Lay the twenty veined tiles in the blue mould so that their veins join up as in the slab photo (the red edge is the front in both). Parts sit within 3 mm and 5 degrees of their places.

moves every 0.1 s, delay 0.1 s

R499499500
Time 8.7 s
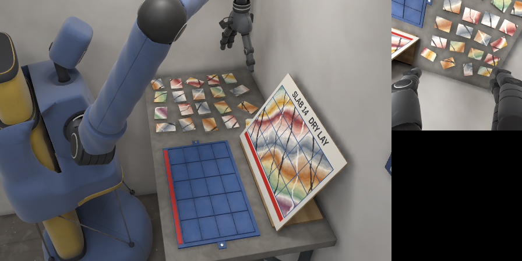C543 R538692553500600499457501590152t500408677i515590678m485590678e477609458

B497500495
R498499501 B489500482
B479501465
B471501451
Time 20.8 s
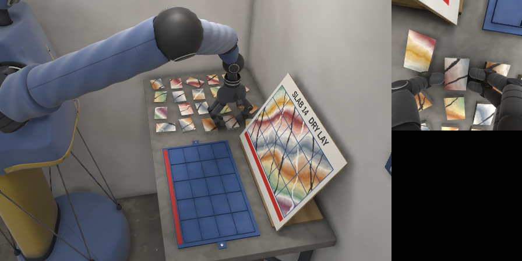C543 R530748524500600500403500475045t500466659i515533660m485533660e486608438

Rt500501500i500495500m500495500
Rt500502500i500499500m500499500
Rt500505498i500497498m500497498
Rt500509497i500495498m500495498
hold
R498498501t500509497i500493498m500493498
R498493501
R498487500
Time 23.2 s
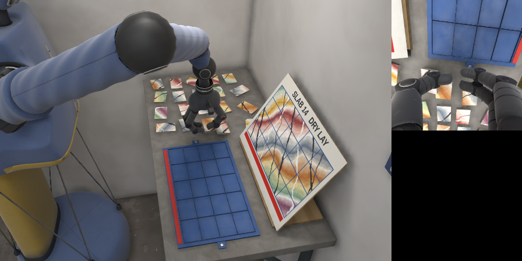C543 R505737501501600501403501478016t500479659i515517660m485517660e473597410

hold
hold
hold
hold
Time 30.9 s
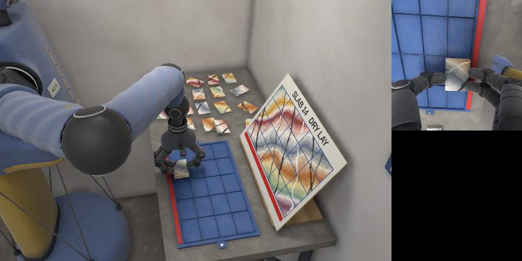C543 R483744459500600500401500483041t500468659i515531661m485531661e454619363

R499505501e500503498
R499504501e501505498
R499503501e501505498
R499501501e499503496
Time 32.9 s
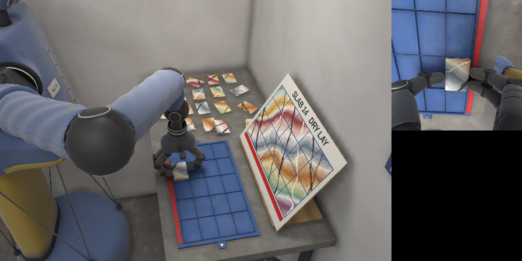C543 R482747459500600500401500483049t500464659i515535661m485535661e455620364

R500492501
R501485504
R504479510500499501500
R510479518
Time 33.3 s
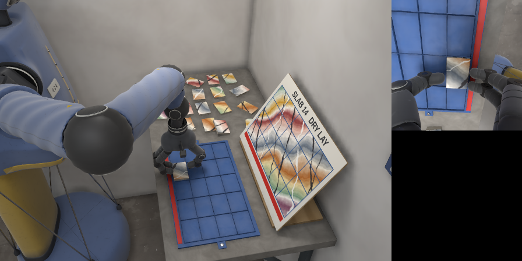C543 R483744460500600500401500483048t500464659i515535660m485534660e454618364

R519485529499500502500e519487529
R526493539499500504500e528488541
R530497546499500504500
R531499547499500504500
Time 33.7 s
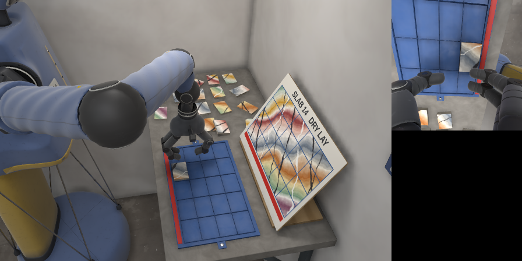C543 R491738471496600499402496482048t500464659i515535660m485534660e462612377

R530498547499500504500
R530498547500500503500e527500551
R531499548500500503500
R530499546500500503500
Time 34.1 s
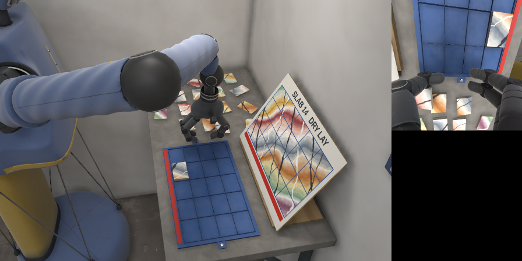C543 R505738491490599497402489483048t500464659i515535660m485534660e476611400

R528499542499500503500
R523499536499500503500
R517499528499500503500
R511500518500499502500e507503525
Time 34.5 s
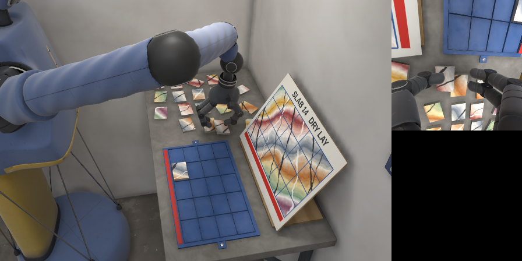C543 R518738509483598496403483483048t500464659i515535660m485534660e485613422

R506503510500500502500
R502504505500500502500
R501504502500500502500
R500502501
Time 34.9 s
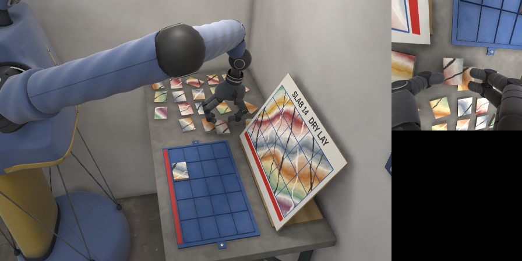C543 R521739514479598495404478482048t500464659i515535660m485534660e488614430

R499501500499500501500
hold
hold
hold
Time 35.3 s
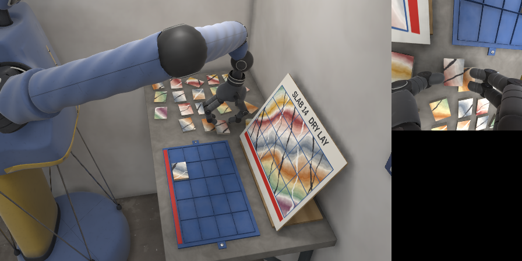C543 R522741514477597494404476483048t500464659i515535660m485534660e488615431

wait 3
R501503504501499500500
R503507506
R501510504
R498511502
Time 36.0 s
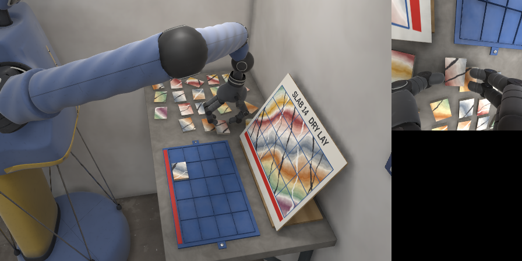C543 R522742515477597495405476481048t500464659i515535660m485534660e489616432

R496511500
R496508500
hold
R499500501
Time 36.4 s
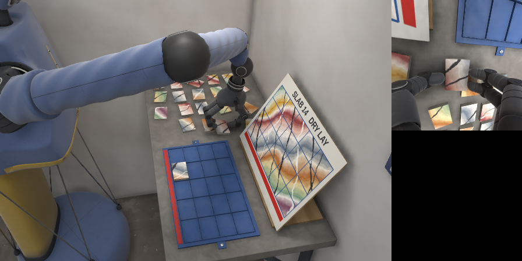C543 R522747515477597495405476481048t500464659i515535660m485534660e490619432

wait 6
R499499500
hold
hold
hold
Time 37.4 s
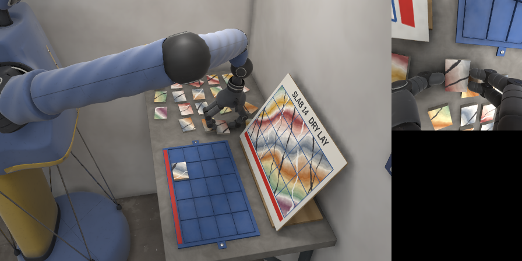C543 R522748515477597495405476481048t500464659i515535660m485534660e490620432

Rt500504500i500495500m500495500
hold
Ri500495500m500495500
Ri500500501m500499500
Rt500504499i500498499m500498499
Rt500507497i500496498m500496498
Rt500509497i500494498m500494498
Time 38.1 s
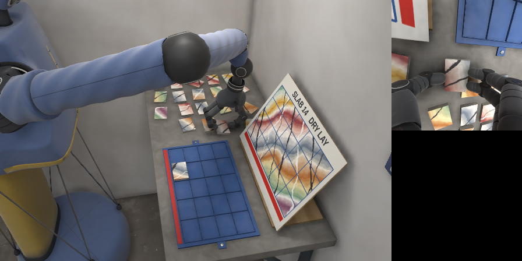C543 R522747515477597495405476481042t500467659i515531660m485531660e490620432

hold
R498495501
R498490501i500494498
R496483498
R491477493
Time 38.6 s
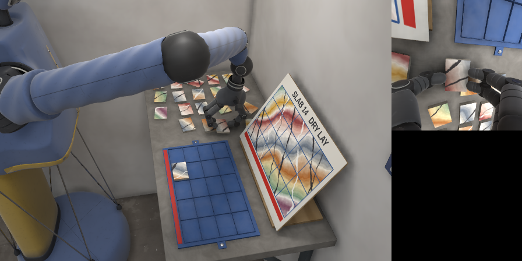C543 R521745515477597495405476481041t500467659i515531660m485531660e490619432

R481478485501500498500e489485476
R470485475501500497500
R463493467501500496500
R458498463501500496500
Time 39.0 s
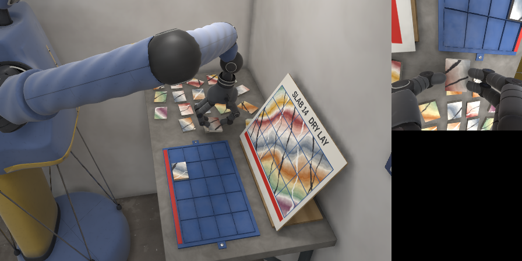C543 R512738507481598496404480481041t500467659i515531660m485531660e485613421

R456498462500501496500e479497449
R456498462500501496500e477498451
R457498464500500496500e477501452
R461499467501500496500e477503457
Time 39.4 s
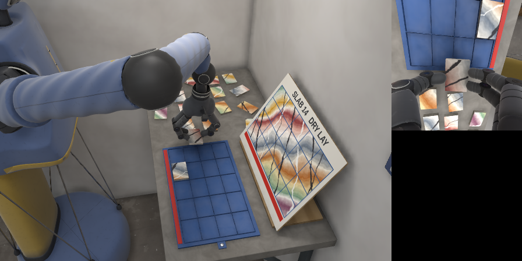C543 R493738490489599498402488482041t500467659i515531660m485531660e475611398

R468500473501501496500e480503464
R476500480500501496500e485504473
R484503488500500497500e490504481
R491507494500500497500
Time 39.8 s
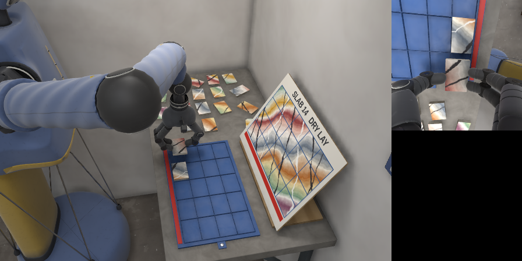C543 R481738479496600499402496482041t500467659i515531660m485531660e466612382

R496508498500500497500
R498508500500500498500
R499506500
R499503500500500499500
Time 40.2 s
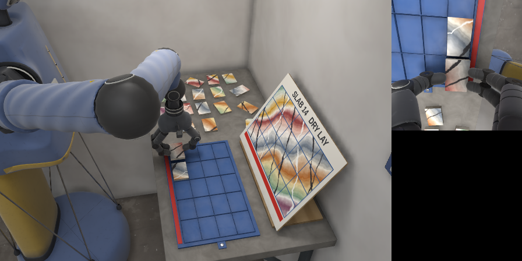C543 R479742478499600500402499482041t500467659i515531660m485531660e466614380

R499500501
hold
hold
hold
hold
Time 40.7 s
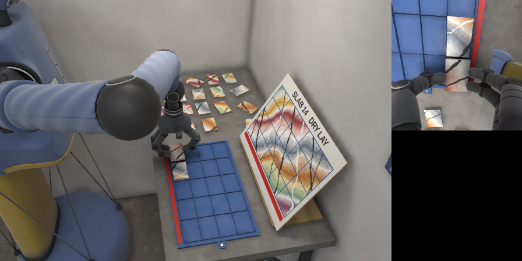C543 R479743478500600500402500482041t500467659i515531660m485531660e466615380

hold
R499502500
R499505500
R499506501
R499506501
R499505501
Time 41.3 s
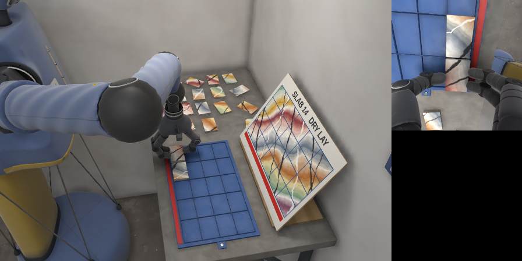C543 R479745478500600500402500482041t500467659i515531660m485531660e467616380

R499502501
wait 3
R499500501t500505498i500497499m500497499
Rt500499500i500499500m500499500
Rt500498500i500502500m500502500
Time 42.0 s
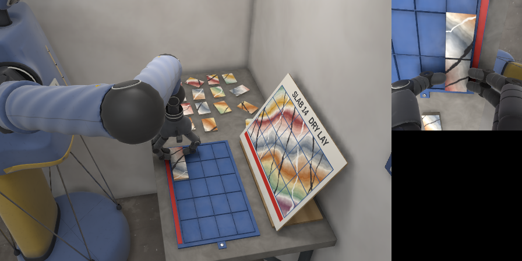C543 R479747478500600500402500482042t500467659i515531660m485531660e468617380

Rt500497500i500503500m500503500
Rt500497500i500504501m500504501
hold
R498495501i500501500m500501500
R498489501
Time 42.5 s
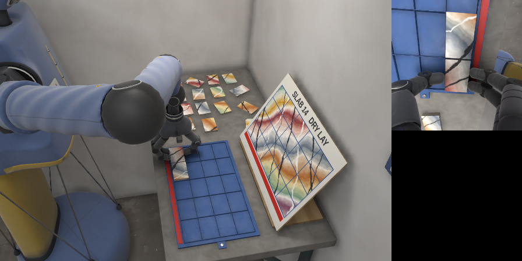C543 R479747478500600500402500482048t500464659i515534661m485534661e468618381

R501483504
R505478510e496487504
R512479521500499500500e503486515
R520486534500497500500e514490529
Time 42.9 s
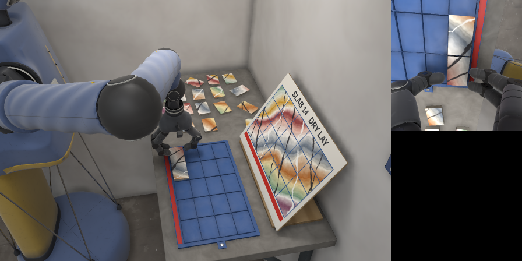C543 R480741480500600500402500482048t500464659i515534660m485534660e466614381

R525495543500497500500e522496539
R528498548500497500500e524499544
R529498550500497500500e523501546
R529498550501497499500e520501546
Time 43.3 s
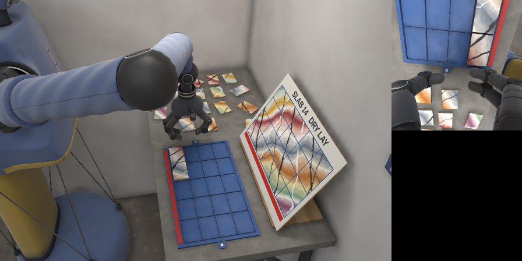C543 R491738497499600500402499478048t500464659i515534660m485534660e475610399

R529499550501496499500e518502546
R530498551501496499500e517504547
R530499551501497499500e516505548
R530499551501497499500
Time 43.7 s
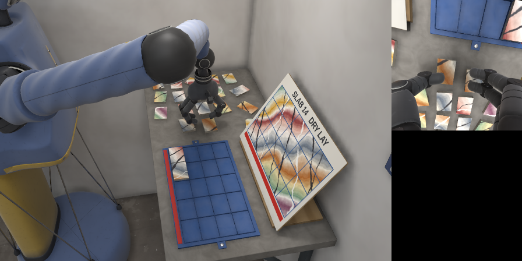C543 R505738518499600500404499473048t500464659i515534660m485534660e483610420

R528499547500497499500
R526499544500497498500
R522499537501496498500
R516500527501496499500
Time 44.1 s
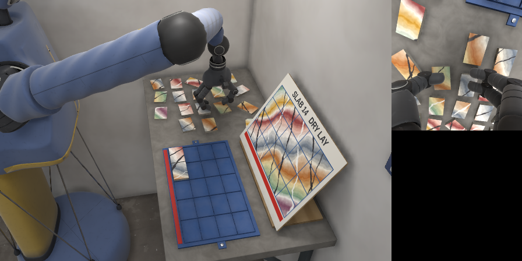C543 R518738539499600499405499469048t500464659i515534660m485534660e489612442

R510503517501497499500
R504507509501498499500e502505510
R501509504500498499500
R499508502500498499500
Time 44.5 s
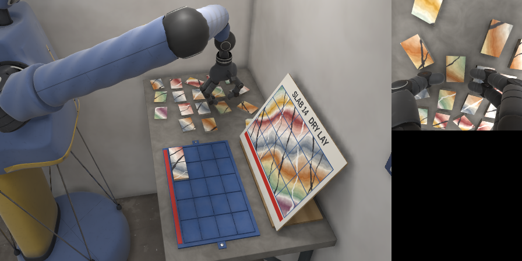C543 R524740547499600500407499464048t500464659i515534660m485534660e490613450

R499506501
R499504500
R499501500
hold
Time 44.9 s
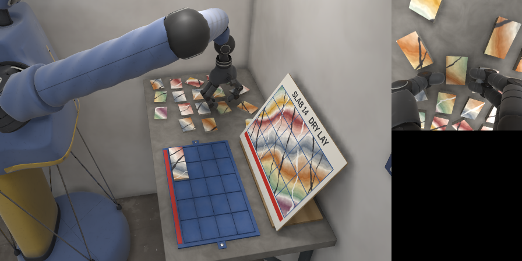C543 R524743547500600500407500462048t500464659i515534660m485534660e491615451

hold
hold
R499499501500499500500
hold
hold
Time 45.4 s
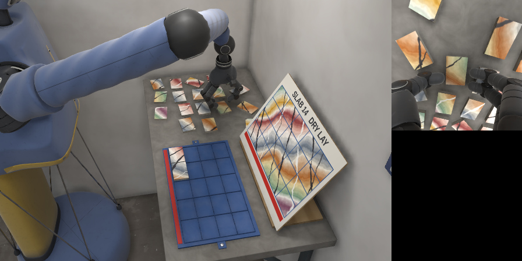C543 R524743547500600500408500462048t500464659i515534660m485534660e491615451

R500505500
R501511499
R500512500
R500509501
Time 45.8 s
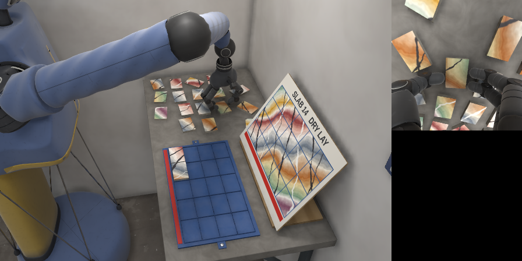C543 R524747547500600500408500462048t500464659i515534660m485534660e491617451

R499505501
hold
hold
hold
Rt500505500i500495500m500495500
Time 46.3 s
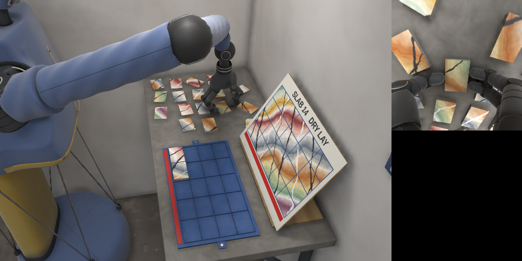C543 R524749547500600500408500462048t500464659i515534660m485534660e492619452

hold
Ri500495500m500495500
Rt500502499i500499499m500499499
Rt500504498i500497499m500498499
Ri500498499
R499496500t500505498
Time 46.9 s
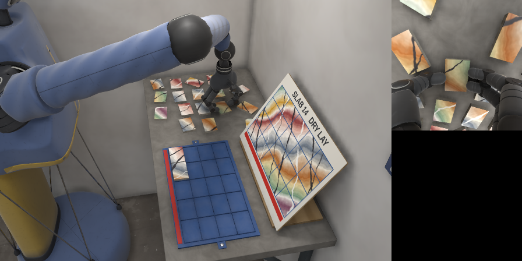C543 R524749547500600500408500462042t500467659i515531660m485531660e492619452

R499490500m500497499
R497482496i500497499
R495475490t500505498i500496499
R491475477500501500500
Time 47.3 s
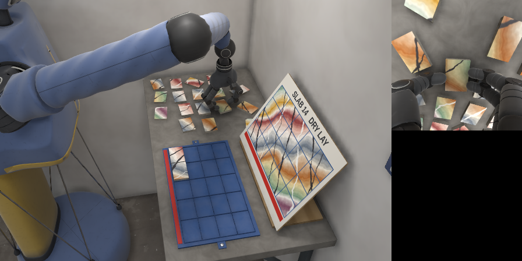C543 R524745546500600500408500462042t500468659i515531660m485531660e491617450

R486483463500502500500t500506497i500495498m500495498e491487463
R482492452500503500500
R481496446499503500500
R480499442499503501500t500508497i500494498m500494498
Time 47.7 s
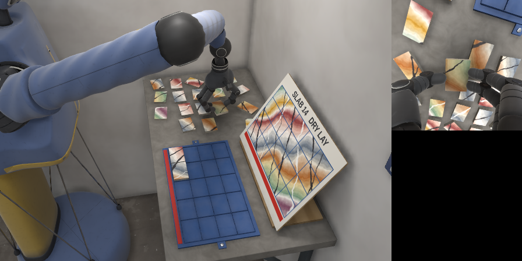C543 R519738531501600501407501464041t500468659i515531660m485531660e487610434

R479499442499503501500e484498443
R479498442499503501500e481498445
R478498442499502501500e479501444
R479499443499502501500e477503445
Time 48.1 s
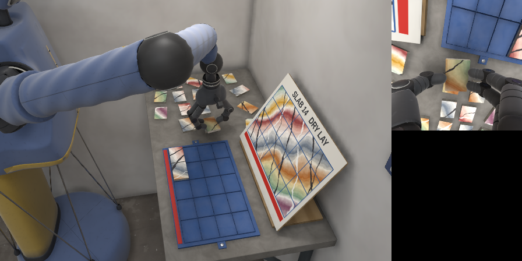C543 R509738506501600501405501469041t500468659i515531660m485531660e479610409

R479499442499503501500e474505445
R480498443499503500500e471506445
R479498442499503500500e468508445
R479498442499503501500e465510446
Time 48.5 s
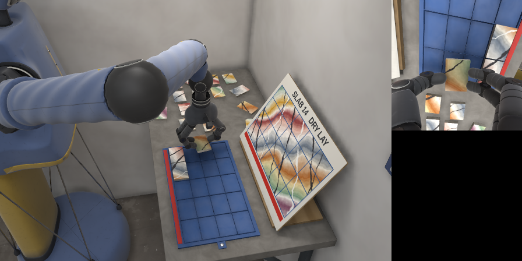C543 R500738480501600501404501472041t500468659i515531660m485531660e467611385

R479499442499503501500e462512447
R481499445499503501500e461513450
R482499450499503501500e463515456
R485499459499503500500e468515465
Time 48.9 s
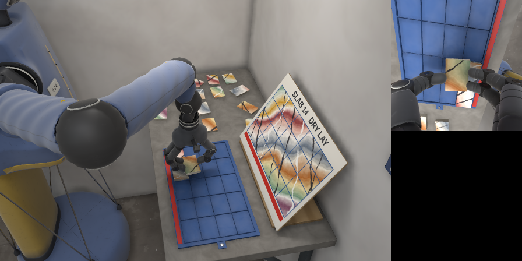C543 R491738455500600501403501476041t500468659i515531660m485531660e450616361

R489500469499503500500
R493503480
R496506491498502501500
R498508497498502500500
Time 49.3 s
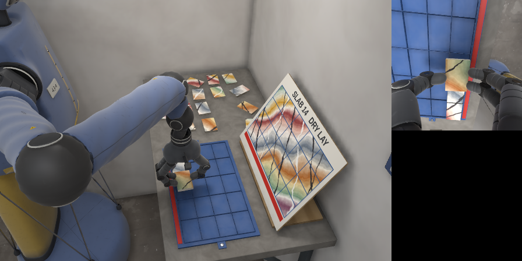C543 R486739441500600501402501480041t500468659i515531660m485531660e438622349

R499507500499502500500
R499505500
R499502500
R499500501
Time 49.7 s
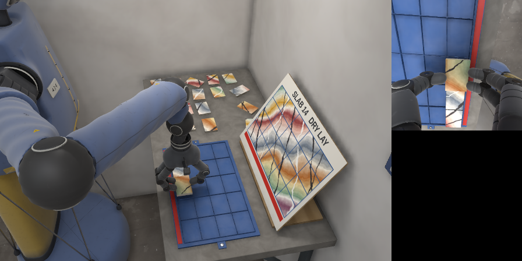C543 R486743439500600500402500483041t500468659i515531660m485531660e439623349

hold
hold
hold
hold
hold
